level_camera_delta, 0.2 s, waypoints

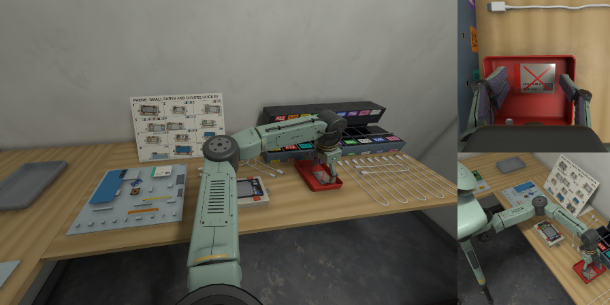R 402 475 483, 33 94 10, 14 5 -99, 87. Base. Camera 518, 0 62 79, 100 0 0

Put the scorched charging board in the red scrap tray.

R491474497499500501499 B500500500
